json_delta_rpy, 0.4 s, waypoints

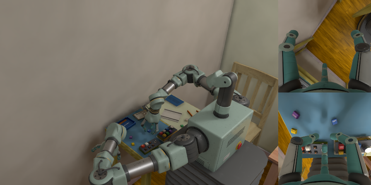R 452 -13 63, 10 5 -99, -61 -79 -10, 35, tips 0 -26 147, 22 12 146, -22 13 147. L 418 368 105, 30 12 -95, -32 -92 -21, 142, tips 0 82 147, 71 -41 147, -71 -41 147. Base. Camera -406 955 1211, 58 -59 -56, -70 -72 2

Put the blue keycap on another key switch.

{"right": {"position": {"x": 41.4, "y": -34.8, "z": -32.1}, "rotation": {"roll": -2.9, "pitch": 5.6, "yaw": 6.8}, "thumb": {"thumb_x": 0.0, "thumb_y": 0.2, "thumb_z": -0.2}, "index": {"index_x": 0.2, "index_y": 0.0, "index_z": -0.1}, "middle": {"middle_x": -0.6, "middle_y": 0.4, "middle_z": -0.4}}, "left": {"position": {"x": 0.5, "y": 0.6, "z": -0.9}, "rotation": {"roll": 0.0, "pitch": 0.1, "yaw": 0.0}}, "base": {"forward": 0.0, "left": 0.1, "turn_left": 0.0}}
